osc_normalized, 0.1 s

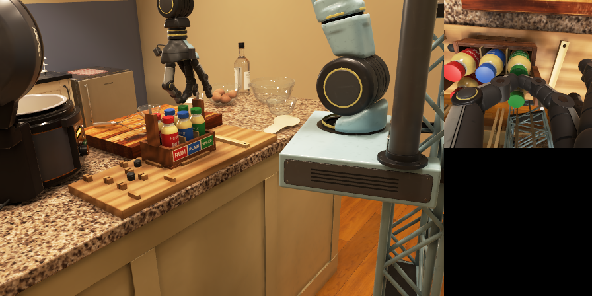R 584 -84 195, 1 3 -100, -27 -96 -3, 0, tips 0 -10 173, 30 97 175, 0 6 175, -30 97 175. Camera -44 982 470, 40 -85 -34, -91 -41 -5

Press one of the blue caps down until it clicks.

[0.027, 0.093, 0.010, 0.000, 0.000, 0.000, 0.99, 0.000, 0.007, -0.005, 0.000, 0.000, 0.000, 0.000, 0.000, 0.000, 0.000, 0.000, 0.000]
